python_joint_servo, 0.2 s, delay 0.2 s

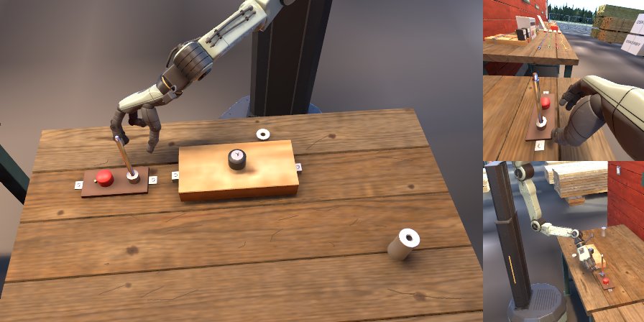R joints 28 4 88 -31 -57 88, 550 -327 98, 48 -6 -88, -12 -99 0, 54, tips 19 19 149, 31 93 150, 8 93 150, -14 48 80. Torso joints 745. Base. Camera 1087 33 905, -55 -9 -83, -17 98 1
arm.servo_j([0.483, 0.063, 1.539, -0.543, -0.988, 1.542])
arm.gripper.move(0.054)
arm.move_thumb(0.019, 0.019, 0.149)
arm.move_index(0.031, 0.093, 0.150)
arm.move_middle(0.008, 0.093, 0.150)
arm.move_ring(-0.014, 0.048, 0.080)
torso.move(0.745)
base.move(0.000, 0.000, 0.000)

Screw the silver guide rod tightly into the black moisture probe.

arm.servo_j([0.379, 0.214, 1.249, -0.728, -1.078, 1.936])
arm.gripper.move(0.043)
arm.move_thumb(0.019, 0.023, 0.149)
arm.move_index(0.031, 0.090, 0.150)
arm.move_middle(0.008, 0.090, 0.150)
arm.move_ring(-0.014, 0.048, 0.079)
